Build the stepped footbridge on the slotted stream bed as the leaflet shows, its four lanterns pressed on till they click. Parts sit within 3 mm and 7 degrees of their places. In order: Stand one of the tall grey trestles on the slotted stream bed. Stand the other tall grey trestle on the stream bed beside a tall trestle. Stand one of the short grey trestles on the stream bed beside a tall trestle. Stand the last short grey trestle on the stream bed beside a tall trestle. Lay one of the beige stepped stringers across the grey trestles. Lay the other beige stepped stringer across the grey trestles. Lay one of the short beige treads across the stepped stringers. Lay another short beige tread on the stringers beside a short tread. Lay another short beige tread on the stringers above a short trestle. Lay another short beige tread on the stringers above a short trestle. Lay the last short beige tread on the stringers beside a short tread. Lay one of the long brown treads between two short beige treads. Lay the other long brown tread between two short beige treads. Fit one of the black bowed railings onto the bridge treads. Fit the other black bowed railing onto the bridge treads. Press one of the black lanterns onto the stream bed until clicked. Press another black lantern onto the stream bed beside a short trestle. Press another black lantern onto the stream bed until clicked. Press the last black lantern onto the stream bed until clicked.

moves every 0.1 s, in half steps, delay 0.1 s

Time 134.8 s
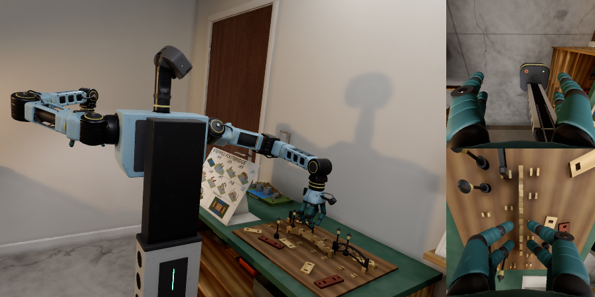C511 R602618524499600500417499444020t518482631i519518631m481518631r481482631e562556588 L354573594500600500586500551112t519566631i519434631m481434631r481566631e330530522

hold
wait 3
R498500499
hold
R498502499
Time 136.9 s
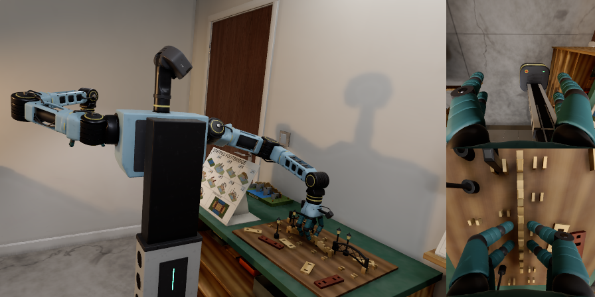C511 R602631525499600500416499445020t518482631i519518631m481518631r481482631e562559587 L354573594500600500586500551112t519566631i519434631m481434631r481566631e330530522

hold
R500500497
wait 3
Rt500504501i500495500m500495500r500506500
hold
Rt500505500i500495500m500495500
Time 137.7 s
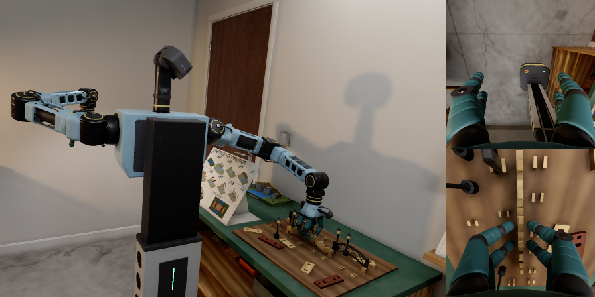C511 R602631525500600500416500445014t518484631i519515631m481515631r481485631e562559587 L354573594500600500586500551112t519566631i519434631m481434631r481566631e330530522

Rt500506500i500495500m500495500r500506500
Rt500506500i500495500m500495500r500506500
Rt500505500i500495500m500495500r500506500
Rt500502499i500498499m500498499r500502499
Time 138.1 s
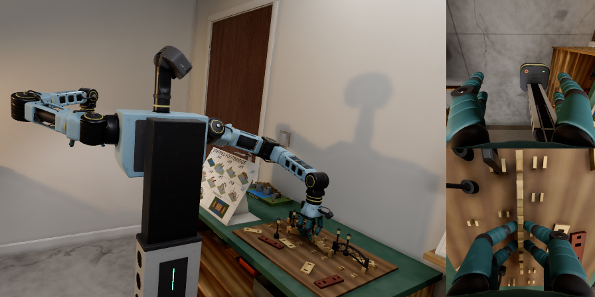C511 R602631525500600500416500445005t518490632i519511632m481511632r481490632e562559587 L354573594500600500586500551112t519566631i519434631m481434631r481566631e330530522

Rt500507497i500489495m500489495r500511495
Rt500512494i500481490m500480490r500519490
Rt500516491i500476486m500476486r500524486
Rt500515492i500477487m500477487
hold
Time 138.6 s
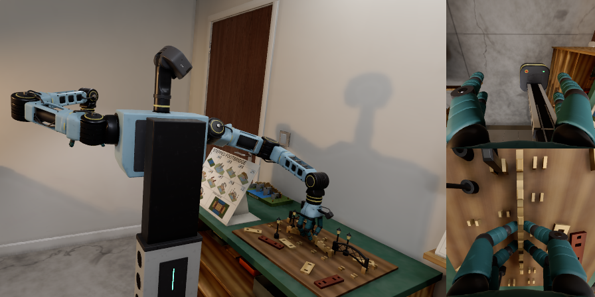C511 R602631525499600500416500445002t518491630i519509631m481509631r481491631e562559587 L354573594500600500586500551112t519566631i519434631m481434631r481566631e330530522

R498488499
R498470499
R499444504
R498416513
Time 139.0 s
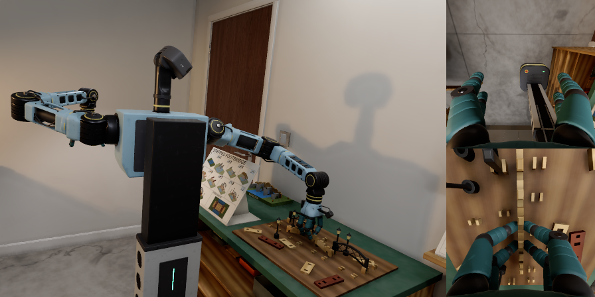C511 R601628525499600500416499445002t518491630i519509631m481509631r481491631e562558588 L354573594500600500586500551112t519566631i519434631m481434631r481566631e330530522

R493400534
R486396561
R480412591
R474434616
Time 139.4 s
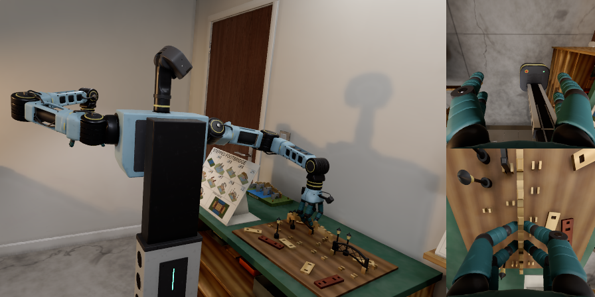C511 R601613531500600500416500445002t518491630i519509631m481509631r481491631e560544597 L354573594500600500586500551112t519566631i519434631m481434631r481566631e330530522

R471460631
R469480637
R469494642500498503500
R469500642
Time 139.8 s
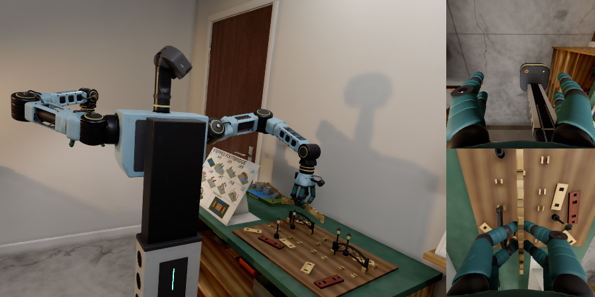C511 R596607551500600500416500446002t518491630i519509631m481509631r481491631e550523608 L354573594500600500586500551112t519566631i519434631m481434631r481566631e330530522

R469504642
R469504642
R469504642
R470504640
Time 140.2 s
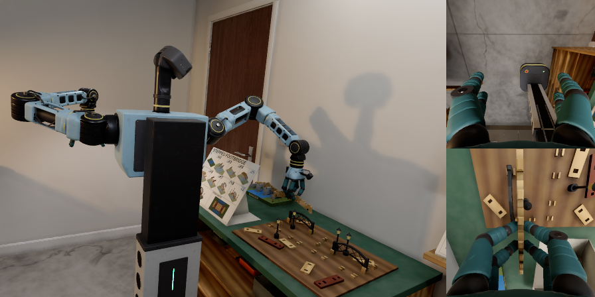C511 R591607575500600499417499445002t518491630i519509631m481509631r481491631e538513616 L354573594500600500586500551112t519566631i519434631m481434631r481566631e330530522

R470504640500500503500
R470504640
R470504640
R470504640
